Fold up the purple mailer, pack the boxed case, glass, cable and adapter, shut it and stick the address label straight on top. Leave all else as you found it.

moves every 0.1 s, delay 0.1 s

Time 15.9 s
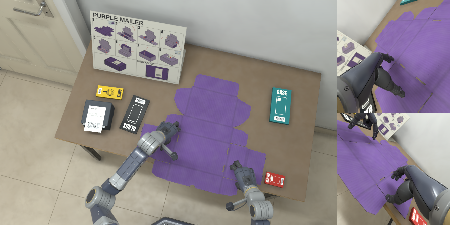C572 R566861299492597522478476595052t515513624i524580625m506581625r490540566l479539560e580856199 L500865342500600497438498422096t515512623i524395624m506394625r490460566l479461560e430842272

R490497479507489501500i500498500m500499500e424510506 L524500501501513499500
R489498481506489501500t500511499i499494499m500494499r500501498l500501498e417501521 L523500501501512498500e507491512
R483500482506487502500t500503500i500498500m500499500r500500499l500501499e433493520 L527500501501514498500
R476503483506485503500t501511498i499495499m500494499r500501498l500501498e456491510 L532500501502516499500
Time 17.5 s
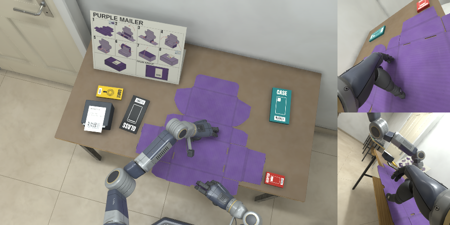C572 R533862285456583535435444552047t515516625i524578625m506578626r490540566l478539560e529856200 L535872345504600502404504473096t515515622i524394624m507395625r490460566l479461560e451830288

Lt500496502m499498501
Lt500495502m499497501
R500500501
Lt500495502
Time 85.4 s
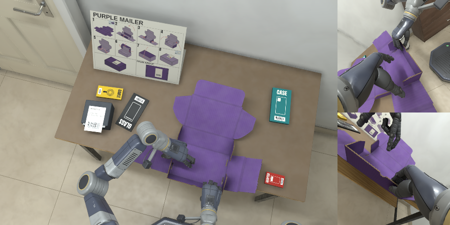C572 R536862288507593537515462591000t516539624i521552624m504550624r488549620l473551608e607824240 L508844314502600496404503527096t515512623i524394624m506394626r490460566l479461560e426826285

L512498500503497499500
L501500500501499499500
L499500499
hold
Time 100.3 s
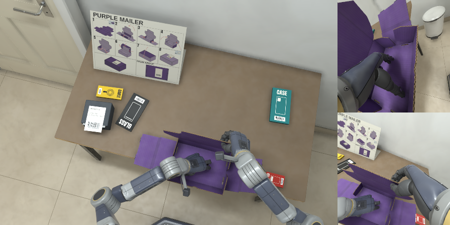C572 R548806321467594510526499597000t516549621i522561624m507562624r490541557l478541551e611800249 L526867307499600500406499466096t515512623i524394624m504396627r490460566l479461560e435844272

Rr500501499l500501500 L493457498501502496500e496486514
L487466499500505496500m502498499
L478478500499509496500
L469489500498514497500
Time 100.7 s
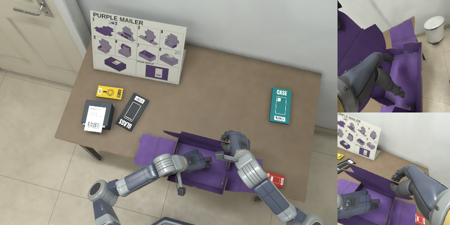C572 R547806321467594510526499597000t516549621i522561624m507562624r490542556l478542551e611800249 L524848307506600501405506469096t515512623i524394624m506394626r490460566l479461560e433838278

L463496499497516498500
L462498499496517498500
L462499500496517497500
L462499500496517498500
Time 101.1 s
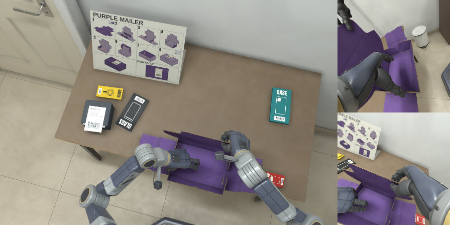C572 R547806321467594510526499597000t516549621i522561624m507562624r490543556l478542551e611800249 L509844306510599496401510492096t515512623i524394624m506394626r490460566l479461560e424838273

L472499499497512499500
L488500500499505499500e494496500
L498500500
hold
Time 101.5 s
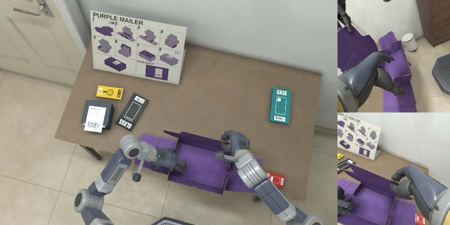C572 R547806321467594510526499597000t516549621i522561624m507562624r490543556l478542551e611800249 L497844306512599491401513509096t515512623i524394624m506394626r490460566l479461560e420838270

Rt501517492i500492497
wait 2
L500501500
L500501500500500501500
hold
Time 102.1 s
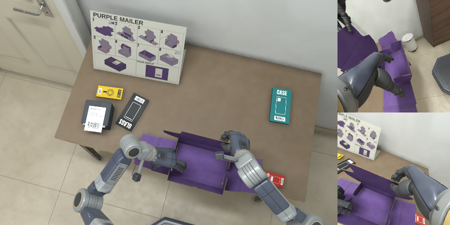C572 R547806321467594510526499597000t516548621i524561624m507562624r490543556l478542551e611800249 L497844306512599491401513509096t515512623i524394624m506394626r490460566l479461560e419837271

hold
Lt501500500
Lt520488503i500492497m500496499r500500502
Lt550458495i501481490m499483496r499498521l500501507
Lt559428477i502469479m499469489r496468550l495490532
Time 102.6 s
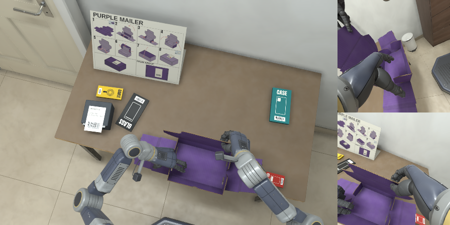C572 R547806321467594510526499597000t516548621i524561624m507562624r490543556l478542551e611800249 L497844306511599491401512509096t519510624i524392624m506393625r490460566l479461560e420837271

Lt535411458i502472478m498467486r493416543l486454543
Lt495421455m499472483r493399509l480423521
Lt478452472m499484488r496431486l485428495
Li500497496m500491491r500476485l495462485
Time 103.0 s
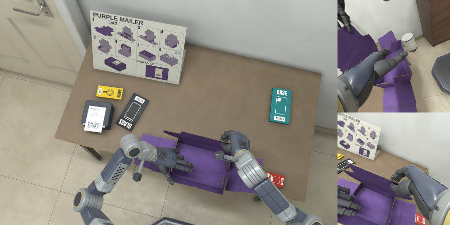C572 R547806321467594510526499597000t516548621i524561624m507562624r490543556l478542551e611800249 L497844306511599491401512509045t577418586i526360601m505356611r483386619l465420605e420837271

Lt489494498r500492492l500489491
L499503500500500498500t495497499r500494493l500495495
L498513500500501492500
L497522500500501486500r500498498l500497497
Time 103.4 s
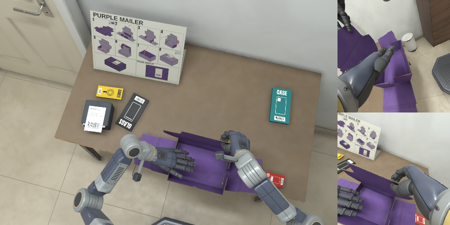C572 R547806321467594510526499597000t516548621i524561624m507562624r490543556l478542551e611800249 L497845306512599491401513509030t556397575i526357597m505347602r483357600l460380588e420838270

L497526500500501483500
L497526500500501483500t501500500
L497526501500501484500
L498527501500501485500t501500500
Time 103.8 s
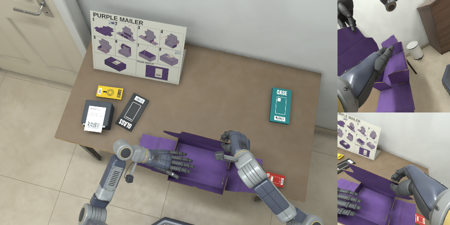C572 R547806321467594510526499597000t516548621i524561624m507562624r490543556l478542551e611800249 L497856306535593490407536510030t556396575i526357597m505347602r482355597l460377585e423849256

L498528501501501488500t499500500
L499527502503501493500
L502519509503500497500t499500500
L505511517503500499500e496493515
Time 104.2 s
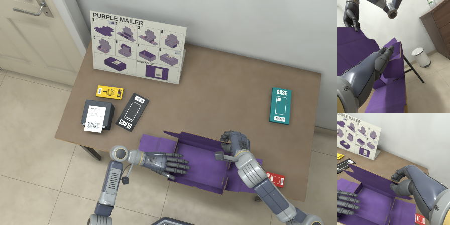C572 R547806321467594510526499597000t516548621i524561624m507562624r490543556l478542551e611800249 L497868307552585491416552513030t556396575i526357597m505347602r482355598l460377585e429854247

L506506521504500499500
L506505521504500499500t499499500
L505506520504500499500
L505506519504500499500
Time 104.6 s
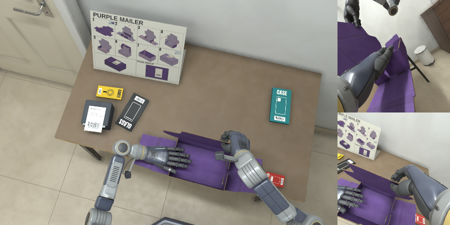C572 R547806321467594510526499597000t516548622i524561624m507562624r490543556l478542551e611800249 L499871316554584495417554515029t555395573i526357597m505347602r482355598l460377585e428851254

L505505518504500500500t501501502
L504506514502500501500t501502502
L501509505495501502500t501502503
L499511497489503504500t501502503
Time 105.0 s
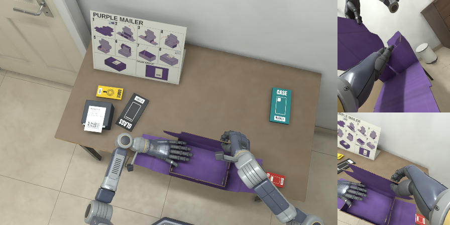C572 R547806321467594510526499597000t516548622i524561624m507562624r490543556l478542551e611800249 L501872323554584498418554518029t556395572i526357597m505347602r482355598l460377585e428848261

R499504500 L498510492490504504500t500502504
R499503500 L498509490494505503500t500502504
L498509488496507503500t501503504
R499502499 L498509487497508502500t504504504
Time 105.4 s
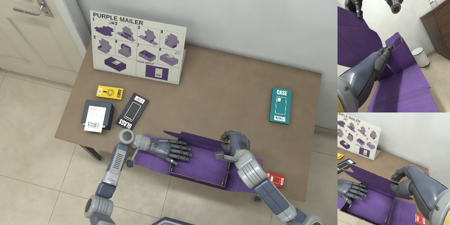C572 R547806321467594510526499597000t516548622i524561624m507562624r490543556l478542551e611800249 L501873321551585483416553514027t553394572i526357597m505347602r482355598l460377585e428846266

R499502499 L500509486498509502500
L502509487498509502500t507505505
R499501500 L503509491499508502500t507506505l501502502e502495509
L504509495500506502500t507506505l501502503
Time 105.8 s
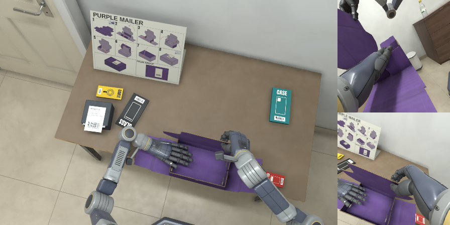C572 R547806321467594510526499597000t516548622i524561624m507561624r490543556l478542551e611800250 L500873317547584474418553521027t552394573i526357597m505347602r482355598l460376584e429844269

Lt504505505
Rt503517491i498492497m499489496 Lt505505504
R499501499 L501510495t503504504l500502503
Lt506505503l499502502
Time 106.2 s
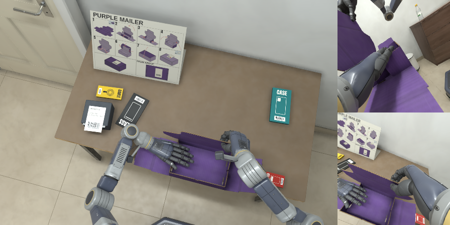C572 R547806321467594509526500597000t516548622i523561624m507562624r490543556l478542551e611800250 L501873317546584471419553525030t555396575i526357597m505347602r482355598l461376584e429842272

Lt505504503l499501501
Rt502512494i499494498m499492497 Lt506504503l499503503
Rt500504498i500498499m500498499 Lt506504503l500503503
R500500500t500499500i500501500m500501500 Lt503503503l500502502
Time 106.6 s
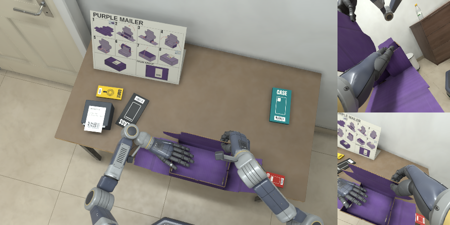C572 R547806320467594509526500597000t516548622i523561624m506562624r490543556l478542551e611800250 L501873317546584472419553526031t556397575i526357597m505347602r482355598l460377585e429842271

Rt500498500i500502500m500502500
Rt500497500i500503500m500503500
Rt500495500i500505500m500504500r500500501 Lt503503502
Rt500478502i501515501m500513500r500498503l500500503 Lt503502502l499501500
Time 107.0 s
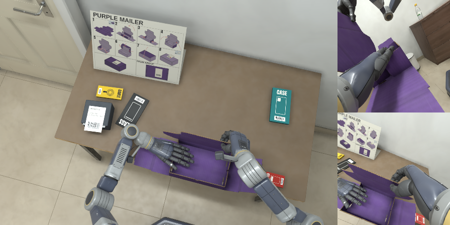C572 R547806321467594509526500597003t516546622i523563624m506564624r490543556l478542551e611800250 L501873317546584473419553526030t556397575i526357597m505347602r482355598l460378586e429842271

Rt500469503i501523502m500520501r500498506l501498505 Ll499501499
Rt499465502i501527501m500526500l500499503 Lt502502502l499501499
Rt499467500i500528499m500527500r500499504l501498505 Lt503503502l500500498
Rt500473499m500522500r500500504 Ll500499497
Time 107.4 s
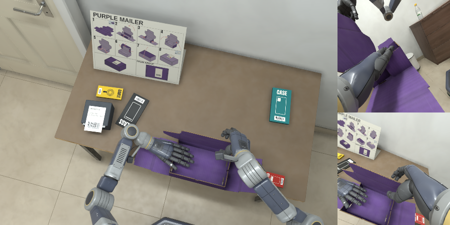C572 R547805320467594509526500597054t515517625i524587626m506584625r490540561l478540555e611800250 L501873317546585473419552526030t556396575i526357597m505347602r482355598l460378586e429842271

Rt500482499r500500505 Lt504503502l500499496
Rt500490499r500500506l500500502 Lt505503502l499498496
Ri500501500r500501506 Lt506503502l499498496
Rr500501505 Lt505504504l500501499
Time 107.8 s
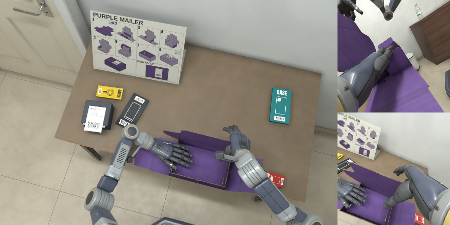C572 R548805321467594509526499597096t515489623i523605624m507606625r490540565l479539559e611799250 L501873317545584472419552525029t555395573i526357597m505347602r482355598l460376583e429842271

Lt502504505
Lt502503505l500501501
hold
Lt502504505l500500501
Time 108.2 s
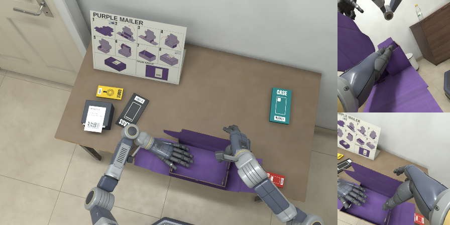C572 R548805321467594509526499597096t515488623i524606624m507606625r490541569l478539560e611799250 L501873316545584471418552525029t556395572i526357597m505347602r482355598l460377582e430842272

Lt502504505l500501502
Rr499500500 Lt500503506
Lt500504506l500501502
Rr500500499 Lt500504506l500501502
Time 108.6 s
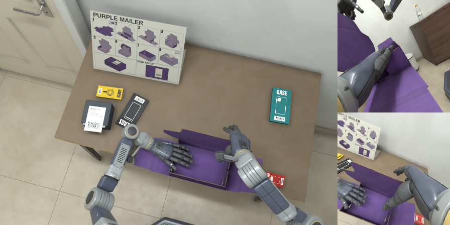C572 R548805321467594510526499597096t515488623i524606624m507606625r490541569l478539560e611799250 L501873316545584471419552525030t558396573i526357597m505347602r482355598l459376582e430842272

Rr500500499 Lt499504506l501501502
Rr500500498 Ll501501503
Rr500500498
Lt499503505l500502503
